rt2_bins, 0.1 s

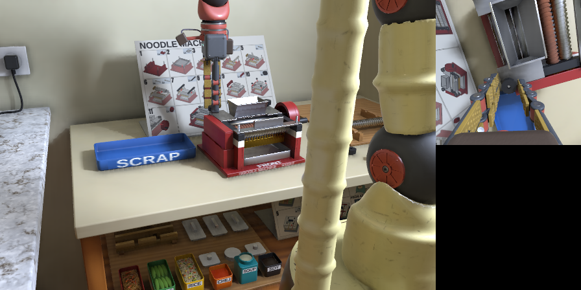R 602 113 133, -1 0 -100, -99 17 1, 34. Camera -359 430 432, 87 -30 -38, -32 -95 0

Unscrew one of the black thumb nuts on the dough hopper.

0 128 128 128 128 127 86 214
